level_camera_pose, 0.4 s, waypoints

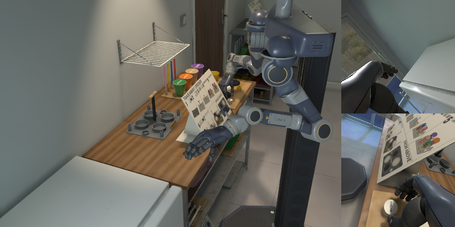R 324 946 1920, 14 98 -16, -73 -1 -69, 44, tips 15 17 124, 21 76 125, 4 76 126, -12 77 121, -28 79 110. L 68 722 987, -45 87 -22, 78 50 37, 96, tips 15 12 123, 21 -106 124, 4 -106 125, -13 -107 122, -28 -104 102. Base. Camera 1009, -2 48 88, 100 5 0
R581736730514598484427499431044t500500500i500500500m500500500r500500500l500500500 L517681497455587478578550537096t500500500i500500500m500500500r500500500l500500500 B500500500

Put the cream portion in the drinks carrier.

R581737730514598484427499431096t500471499i502530499m502529499r502463454l506459466
